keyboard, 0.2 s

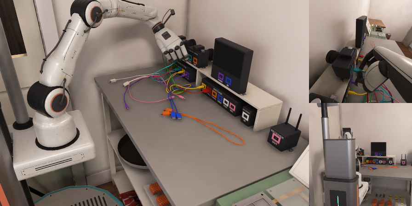R 150 510 1312, 45 88 16, 34 -1 -94, 0, tips 26 51 154, 27 80 156, 9 64 88, -14 62 79, -32 60 72. Base. Camera 1504, 0 51 86, 100 1 0

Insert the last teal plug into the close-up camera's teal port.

> d3 w1 thumb -1 -5 3 index -2 4 3
